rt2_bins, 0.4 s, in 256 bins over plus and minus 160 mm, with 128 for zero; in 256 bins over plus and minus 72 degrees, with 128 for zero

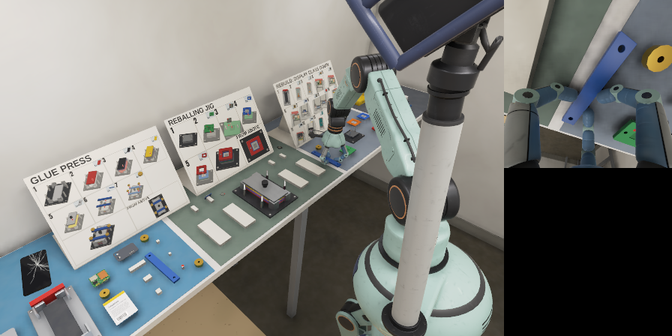R 394 -411 -1, 0 0 -100, -14 -99 0, 29, tips 0 -25 132, 19 12 131, -17 11 131. Base. Camera -94 710 839, 51 -62 -59, -78 -63 -1

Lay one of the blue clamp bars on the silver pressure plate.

0 128 128 128 128 128 128 181 128 127 129 130 129 129 126 129 128 128 128 128
